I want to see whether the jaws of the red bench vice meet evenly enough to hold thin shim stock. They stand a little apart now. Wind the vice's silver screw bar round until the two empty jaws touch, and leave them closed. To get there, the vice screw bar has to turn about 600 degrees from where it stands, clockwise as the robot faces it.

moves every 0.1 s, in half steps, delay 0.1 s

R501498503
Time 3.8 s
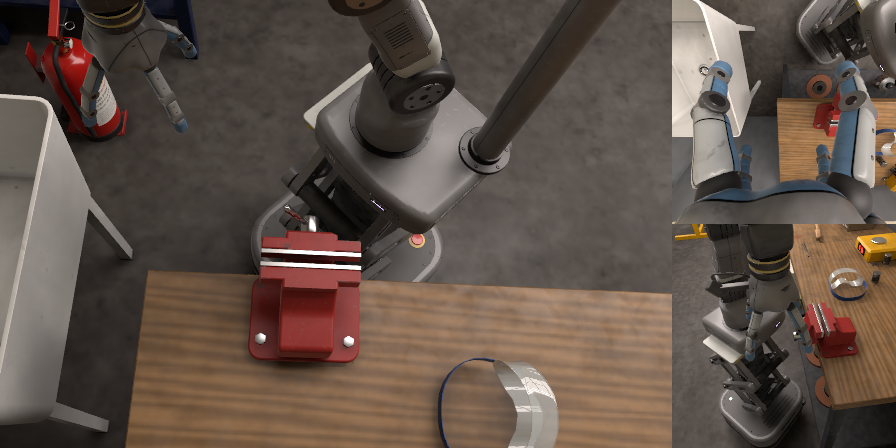C568 R459661352501600500570500429127t500427623i572500623m500572623r428500623e519628373

R501500503
R501510503e500512500
R502520501e500524500
R502532501e500536500
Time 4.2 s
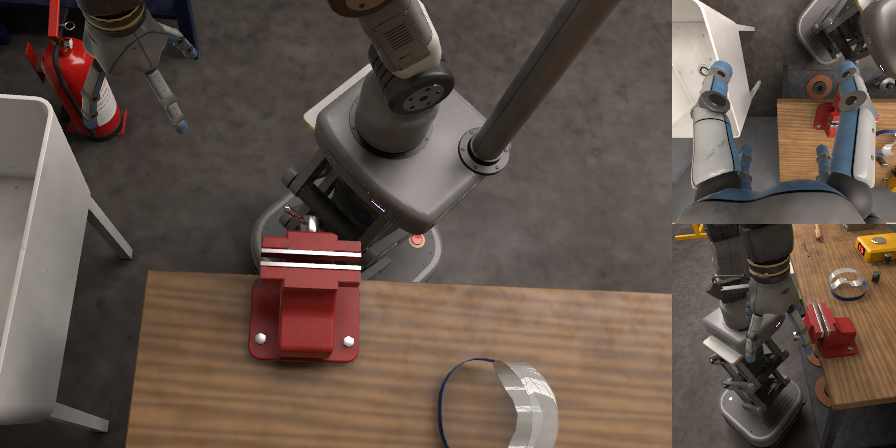C568 R459663352501600500570500429127t500427623i572500623m500572623r428500623e519629373

R501540503e502540501
R501548503e504540502
R501544503e502540501
R502540501e502540501
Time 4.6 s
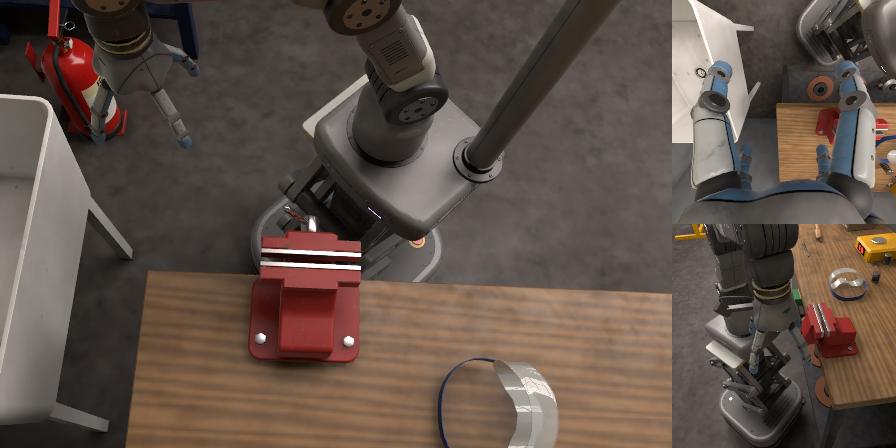C568 R459673352501600500570500429127t500427623i572500623m500572623r428500623e520637373

R502540501e502540501
R501538503e500540500
R501538503e500540500
R501536503e500542500
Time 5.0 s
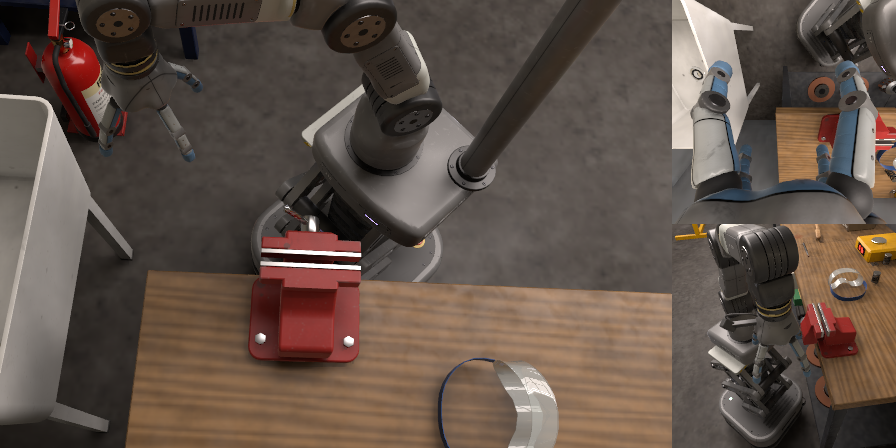C568 R459682352501600500570500429127t500427623i572500623m500572623r428500623e520645373

R502536501e500542500
R501540503e500542500
R501540503e500542500
R501540503e500542500
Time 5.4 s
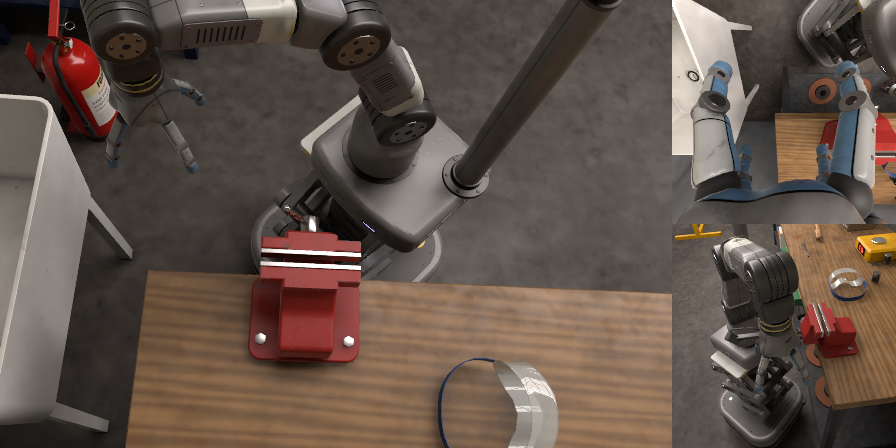C568 R459691352501600500570500429127t500427623i572500623m500572623r428500623e520654373

R502538501e500542500
R502538501e500542500
R501538503e498542499
R499540502e498542499
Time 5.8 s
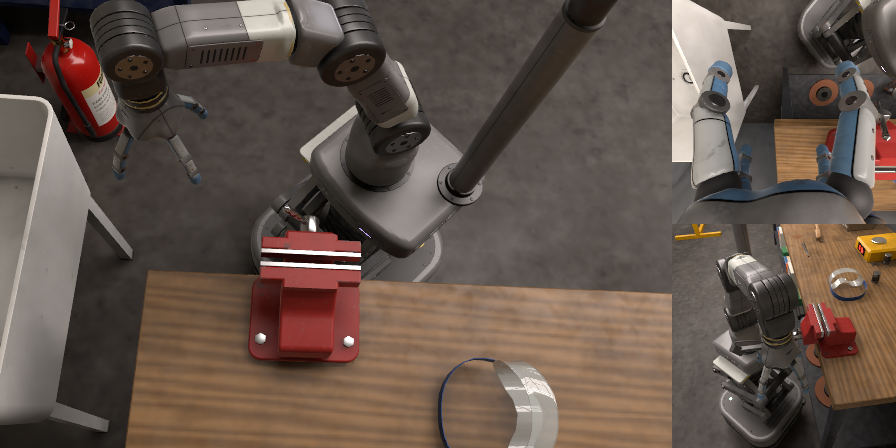C568 R460700352501600500570500429127t500427623i572500623m500572623r428500623e520664373

R499538502e500542500
R502532501e498542499
R502522501e496540498
R501510503e496524498
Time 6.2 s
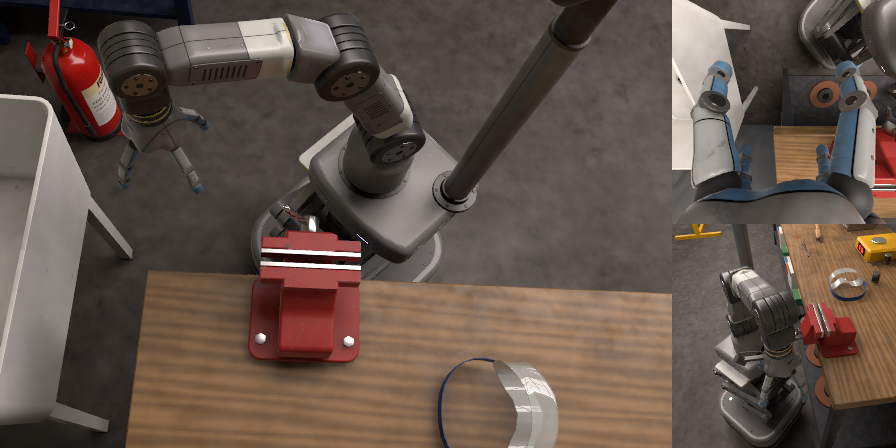C568 R460708352501600500570500429127t500427623i572500623m500572623r428500623e519673373

hold
hold
R502500501
hold
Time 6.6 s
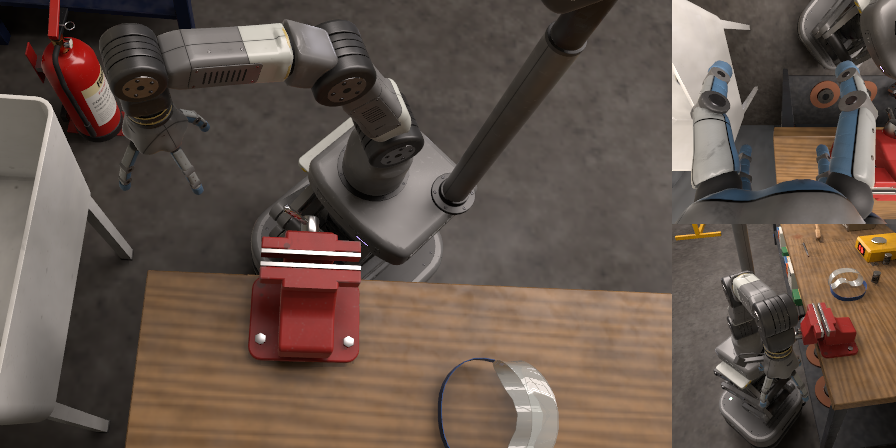C568 R459709352501600500570500429127t500427623i572500623m500572623r428500623e519676373

hold
R511500506497504494500
R528502511494512486500
R550504517492518477500
R568508520489522474500
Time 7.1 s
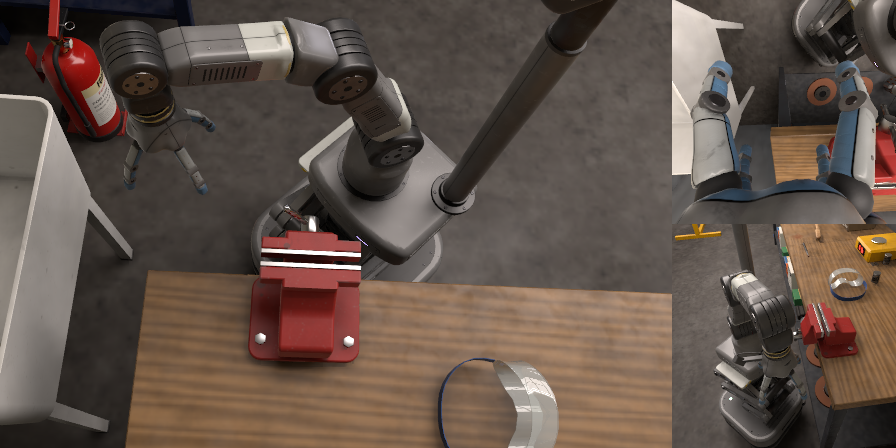C568 R462709353506600498567495426127t500427623i572500623m500572623r428500623e520675374

R579510522488524471500
R580512520490522472500
R579512517490522472500
R579514517488522471500
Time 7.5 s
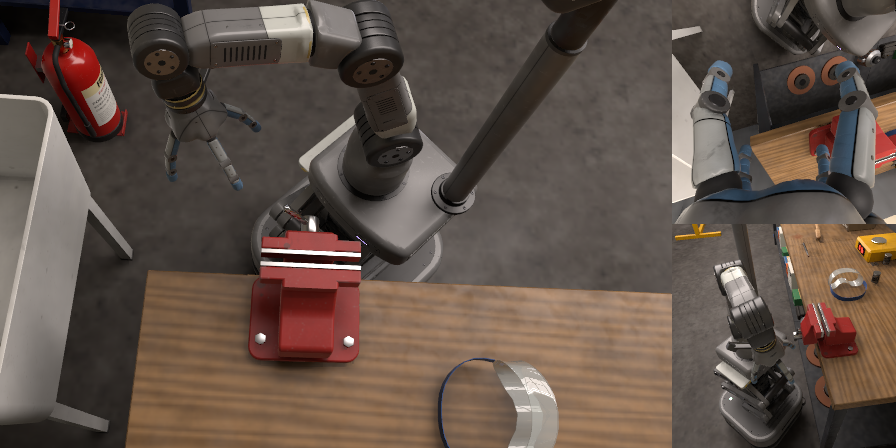C568 R479711356524596487551476417127t500427623i572500623m500572623r428500623e529671379

R579514517488522471500
R578514514491522470500
R579516513491522470500
R580518511488522471500
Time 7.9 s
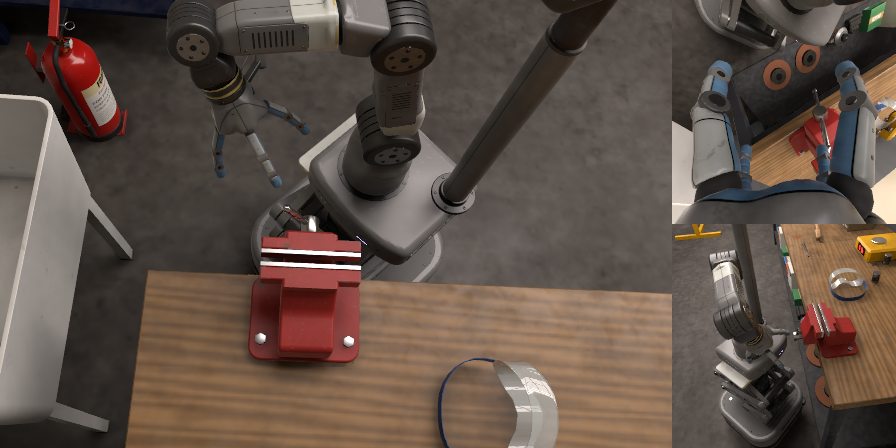C568 R497715359541587474529460413127t500427623i572500623m500572623r428500623e541669383

R570516510489522474500
R554512508491518475500
R533508506494512481500
hold
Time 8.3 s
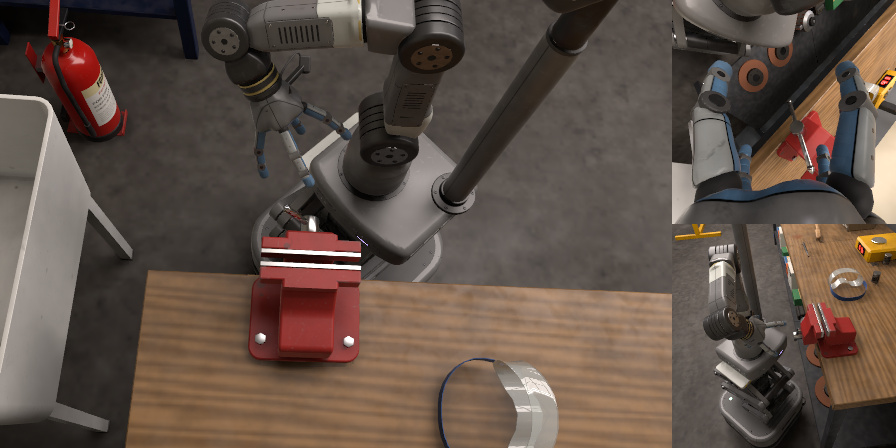C568 R512718360552575459506449414127t500427623i572500623m500572623r428500623e550668384

R502500501
hold
hold
hold
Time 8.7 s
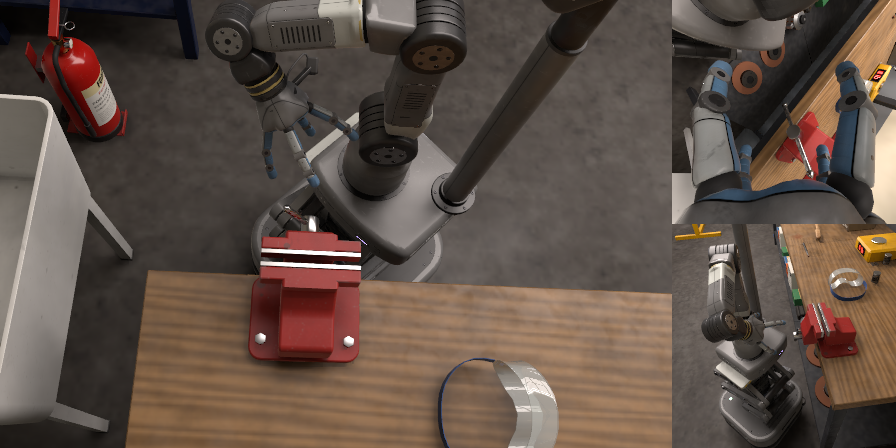C568 R514719360554573457502448414127t500427623i572500623m500572623r428500623e551668384

R499498502
hold
R500498504
hold
R499498502
hold
R503502495499502497500
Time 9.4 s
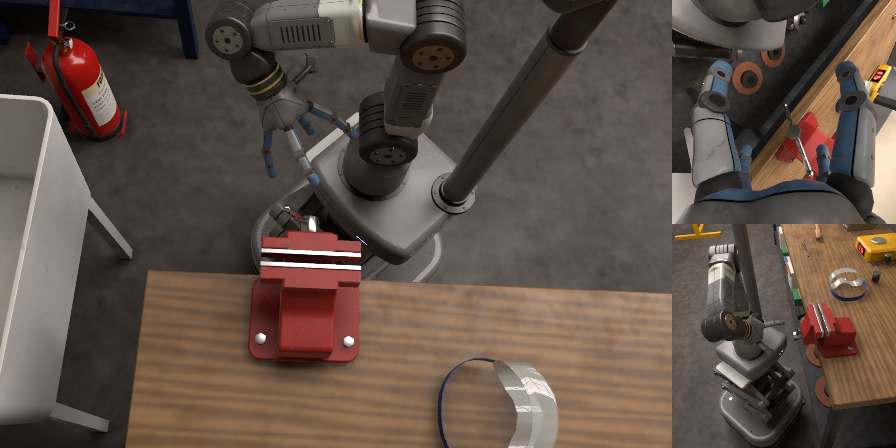C568 R514718361554573458502448414127t500427623i572500623m500572623r428500623e550668384

R514514469497510489500
R524522447493516483500
R516518445492516480500
R498510456492512485500
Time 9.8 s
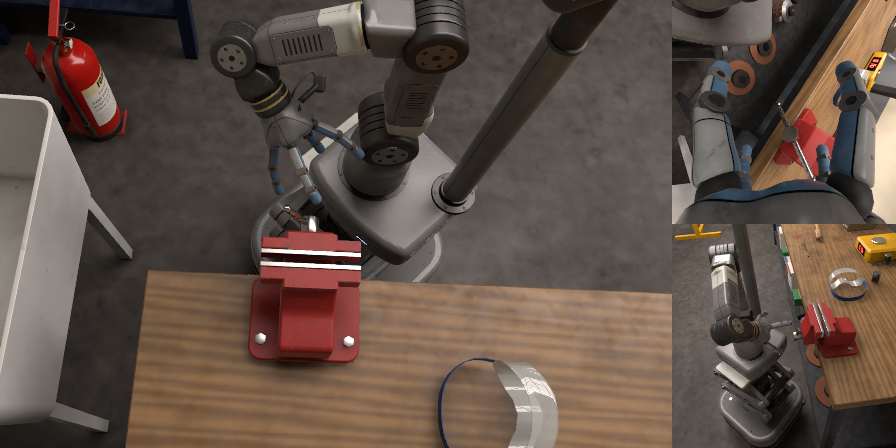C568 R517722353556567451491446416127t500427623i572500623m500572623r428500623e551669384

R476510473496508491500
R456516490
R443532497
R442554499
